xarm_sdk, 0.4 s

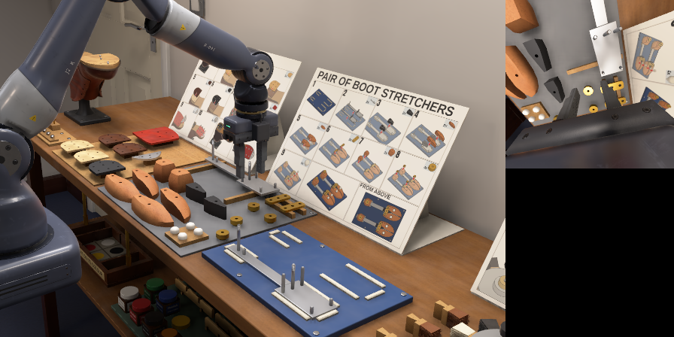R 557 -85 81, 0 0 -100, 100 -6 0, 42. Base. Camera -248 -1079 577, 59 72 -36, 78 -63 2
arm.set_servo_cartesian([557.0, -84.6, 80.6, 179.9, 0.2, 86.4])
arm.set_gripper_position(326)
base.move(0.0, 0.0, 0.0)

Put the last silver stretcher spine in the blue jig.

arm.set_servo_cartesian([604.7, -1.7, 88.6, 179.8, -0.1, 86.5])
